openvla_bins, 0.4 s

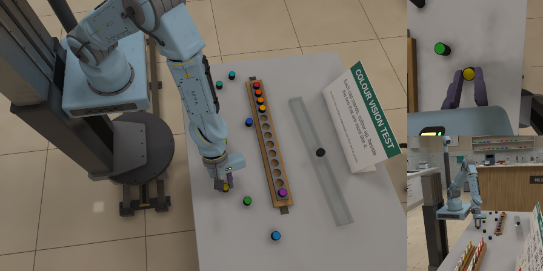R 52 147 817, 20 85 49, -95 30 -12, 22. Base. Camera 837, -2 -42 -91

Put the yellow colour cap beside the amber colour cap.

147 85 112 128 123 117 0 128 128 128
